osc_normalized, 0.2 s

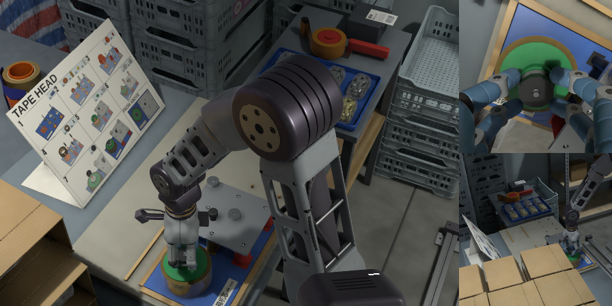R 650 -103 121, 1 0 -100, 44 -90 0, 29, tips 18 -22 147, 18 22 146, -18 22 146, -18 -22 146. Base. Camera 232 489 1169, 32 -61 -72, -89 -46 0

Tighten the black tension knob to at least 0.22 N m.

[0.000, 0.000, 0.000, -0.001, 0.001, 0.008, 0.55, 0.000, 0.000, 0.000, 0.000, 0.000, 0.000, 0.000, 0.000, 0.000, 0.000, 0.000, 0.000, 0.000, 0.000, 0.000]
